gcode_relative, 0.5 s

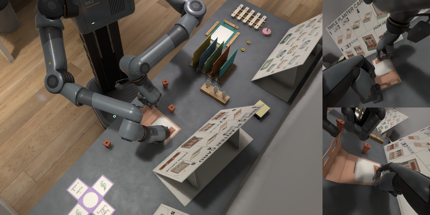R 653 -79 13, -1 -1 -100, 24 97 -2, 0, tips 35 77 95, 30 110 121, 6 40 64, -13 38 60. L 530 -40 79, -3 -9 -100, -90 -44 7, 0, tips 17 -23 108, 24 -36 70, 6 -44 74, -13 -40 66. Camera 1075 -305 1195, -40 24 -88, 52 85 0

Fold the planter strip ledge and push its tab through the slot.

T2 G91 G1 X-31.0 Y-10.8 Z0.4 A0.6 B-1.1 C-1.5 S0.3
T2 M100 (index) 0.1 -0.8 -1.2
